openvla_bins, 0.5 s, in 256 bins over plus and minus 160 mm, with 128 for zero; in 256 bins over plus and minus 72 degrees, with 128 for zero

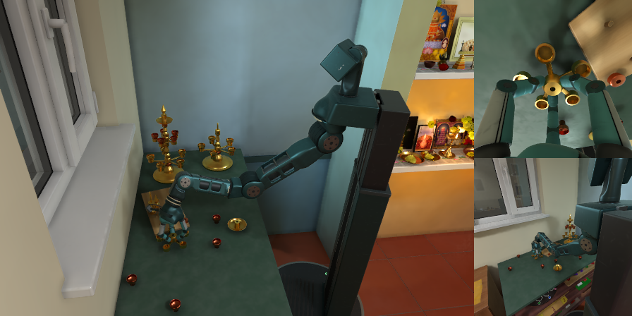R -254 309 1354, -3 86 52, 67 -36 64, 27, tips 0 -23 151, 19 11 151, -18 10 151. Base. Camera 1019, 3 -86 -51

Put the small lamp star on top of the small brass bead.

160 53 176 127 142 136 21 128 128 128 128 128 128 128 128 128 128 128 128
